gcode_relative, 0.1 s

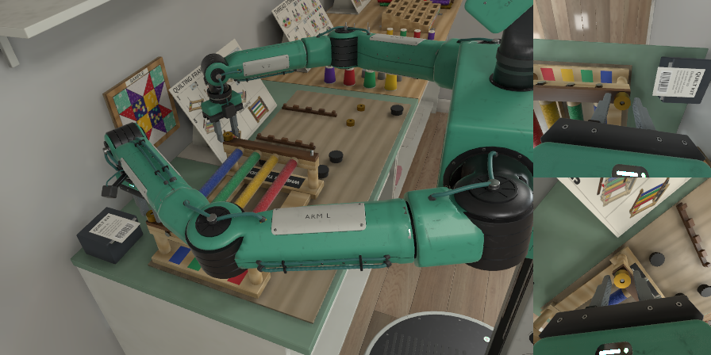R 752 -195 976, 0 0 -100, -52 -85 0, 41. L 780 174 978, 0 -1 -100, 98 -21 1, 41. Base. Camera 159 780 1677, 35 -71 -61, -92 -37 -10

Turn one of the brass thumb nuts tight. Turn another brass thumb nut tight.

T1 G91 G1 X-0.7 Y-0.4 Z-0.2 A0.0 B0.0 C8.6 S1.0
T2 G91 G1 X-1.0 Y0.0 Z0.5 A-0.2 B0.0 C8.9 S1.0
